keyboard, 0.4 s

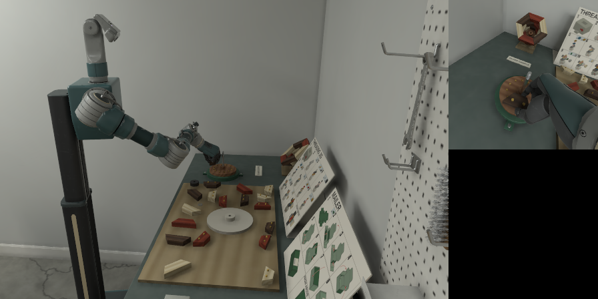R -58 708 1741, 5 93 37, 99 -1 -12, 14, tips 15 27 124, 15 66 125, 7 45 63, -10 42 56, -22 41 51. Base. Camera 1648, 0 35 94, 100 0 0

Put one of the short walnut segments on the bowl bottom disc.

> d3 f5 x14
